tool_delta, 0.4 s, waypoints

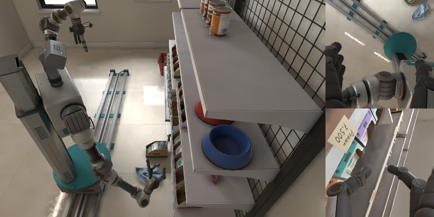R -4 1185 728, 50 -56 66, -87 -32 38, 28, tips 0 -24 144, 23 100 132, 0 22 146, -23 100 132. L -538 598 1301, 0 100 0, 53 0 -85, 126, tips 0 76 145, 23 -74 147, 0 -74 147, -23 -74 147. Base. Camera 1633, 0 67 74, 100 -1 0

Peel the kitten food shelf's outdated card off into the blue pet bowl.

R529488479500500500501t500500500i500503497m500500500r500503497 L500500538 B500500500
